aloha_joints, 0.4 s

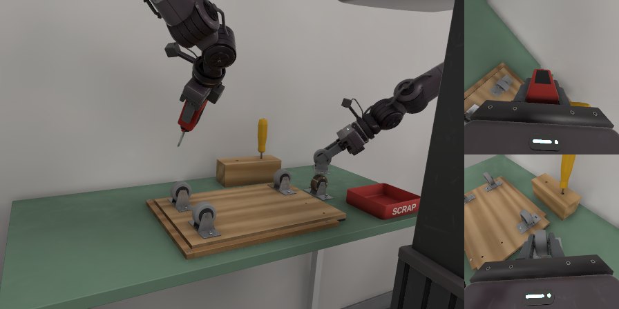R joints 30 53 -81 90 -8 4 -139, 444 -116 108, 39 66 -64, 86 -50 0, 29. L joints 88 69 -142 126 10 -55 -30, 443 261 245, 71 7 -71, 58 -63 52, 42. Torso joints 946. Base. Camera -422 479 371, 91 -34 -25, -34 -94 4
[1.542, 1.199, -2.483, 2.207, 0.175, -0.966, -0.526, 0.38, 0.523, 0.923, -1.407, 1.570, -0.148, 0.075, -2.422, 0.26, 0.946, 0.000, 0.000, 0.000]

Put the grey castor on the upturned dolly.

[1.543, 1.200, -2.485, 2.209, 0.180, -0.967, -0.530, 0.29, 0.575, 0.903, -1.497, 1.611, -0.272, 0.151, -2.587, 0.00, 0.946, 0.000, 0.000, 0.000]
